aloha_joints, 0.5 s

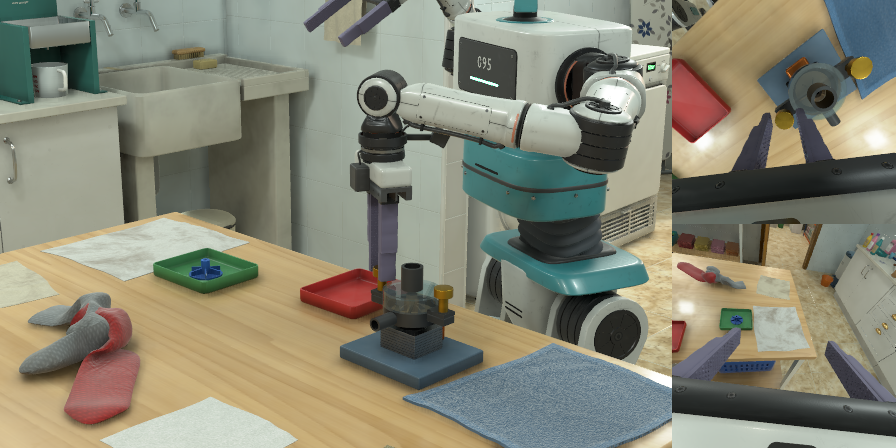R joints 99 124 -37 144 -63 74 19, 300 -361 394, 84 7 -54, 14 -98 10, 128. L joints 85 54 -77 96 -92 99 -145, 481 299 131, 0 0 -100, 12 99 0, 36. Torso joints 391. Base. Camera 1131 1721 668, -36 -89 -29, -93 38 -1
[1.480, 0.946, -1.341, 1.684, -1.605, 1.734, -2.532, 0.28, 1.726, 2.165, -0.637, 2.509, -1.108, 1.297, 0.327, 1.00, 0.391, 0.000, 0.000, 0.000]

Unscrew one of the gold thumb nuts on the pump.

[1.480, 0.946, -1.339, 1.684, -1.606, 1.734, -2.614, 0.16, 1.727, 2.166, -0.638, 2.509, -1.107, 1.297, 0.326, 1.00, 0.391, 0.000, 0.000, 0.000]
